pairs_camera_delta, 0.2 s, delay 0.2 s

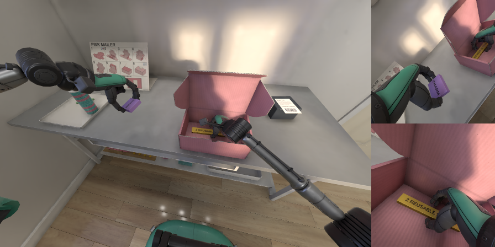R 130 36 594, -17 53 83, 19 -81 55, 42, tips 16 19 124, 24 76 125, 6 76 125, -10 40 65, -22 39 59. L -205 -76 449, 11 56 82, -52 74 -43, 49, tips 16 -13 124, 24 -78 125, 7 -77 125, -10 -43 56, -22 -42 51. Base. Head 10 38. Camera 1264, -3 -68 -73

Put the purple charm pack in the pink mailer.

R: position x=-1 y=-14 z=-18 rotation rx=-0.2 ry=+0.1 rz=+0.0 grip=+10 thumb thumb_x=-2 thumb_y=-10 thumb_z=+1 index index_x=+0 index_y=+0 index_z=+0 middle middle_x=+0 middle_y=+0 middle_z=-1 ring ring_x=+0 ring_y=+0 ring_z=+1 little little_x=+0 little_y=+0 little_z=+1 | L: position x=+28 y=+8 z=-3 rotation rx=+0.4 ry=+2.4 rz=+4.4 grip=-14 thumb thumb_x=+0 thumb_y=-15 thumb_z=-2 index index_x=-1 index_y=+7 index_z=-1 middle middle_x=+0 middle_y=+8 middle_z=-2 ring ring_x=+0 ring_y=+0 ring_z=+0 little little_x=+0 little_y=+0 little_z=+0 | base forward=+0 left=+0 turn_left=+0.0
